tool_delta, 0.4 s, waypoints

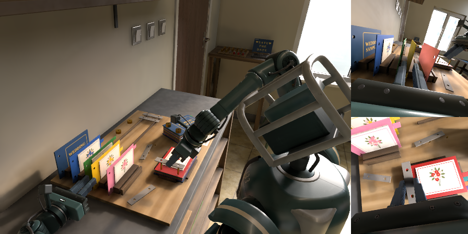R 8 543 707, -48 85 20, 38 0 93, 21. L -246 560 614, 37 -4 93, 93 -1 -38, 16. Base. Camera 625, 2 47 88, 100 -4 0

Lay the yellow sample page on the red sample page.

R494500507500500500479 L499501524501500502500 B500500500
